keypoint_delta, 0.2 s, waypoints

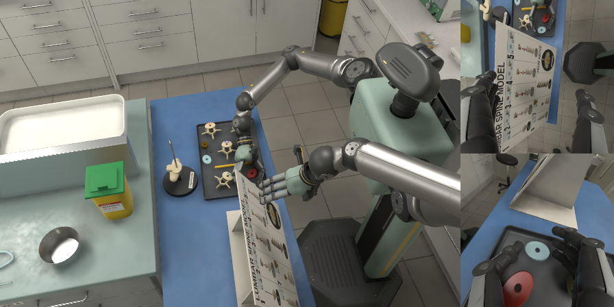R 25 1246 816, 12 52 -84, -90 -31 -32, 47, tips 0 -32 144, 23 33 146, 0 33 146, -23 32 146. L 122 950 587, -28 93 23, 96 25 13, 126, tips 0 76 145, 23 -74 147, 0 -74 147, -23 -74 147. Base. Camera 1274, -3 79 61, 100 4 0

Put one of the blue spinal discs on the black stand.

R500504500493499500503502503t500503501i500495500m500495500r500495500 L499500500500500500499501500 B500500500
